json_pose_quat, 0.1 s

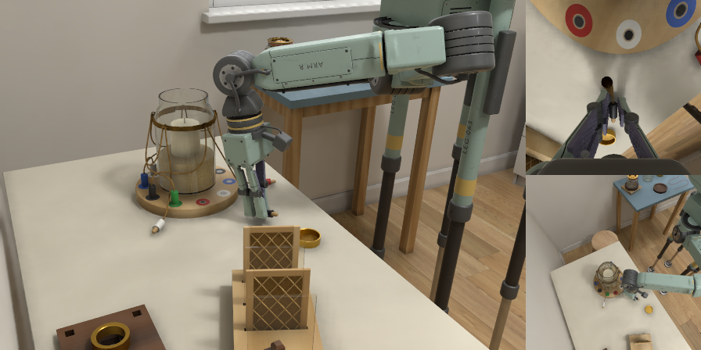R 632 180 30, -11 16 -98, -82 -58 0, 14. Base. Camera 965 988 522, -35 -83 -44, -93 38 2
{"arm": {"position": [0.632, 0.180, 0.030], "rotation": [0.044, -0.884, 0.457, 0.087], "gripper": 0.014}, "base": [0.000, 0.000, 0.000]}

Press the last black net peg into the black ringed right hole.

{"arm": {"position": [0.629, 0.191, 0.032], "rotation": [0.065, -0.880, 0.455, 0.124], "gripper": 0.012}}
